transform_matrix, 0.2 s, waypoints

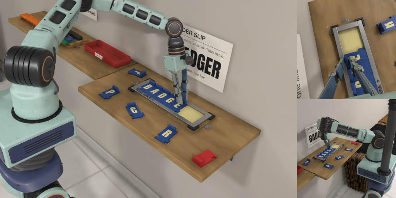R 574 -123 38, 1 -29 -96, -100 -2 0, 23. Base. Camera -285 -796 752, 58 59 -56, 73 -68 6
matrix: 0.021 -1.000 0.006 0.574 -0.955 -0.022 -0.294 -0.123 0.294 0.000 -0.956 0.038; gripper: 0.023
base: 0.000 0.000 0.000

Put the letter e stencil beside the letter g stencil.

matrix: 0.028 -1.000 -0.005 0.574 -0.956 -0.026 -0.291 -0.122 0.291 0.013 -0.957 0.037; gripper: 0.025
base: 0.000 0.000 -0.001
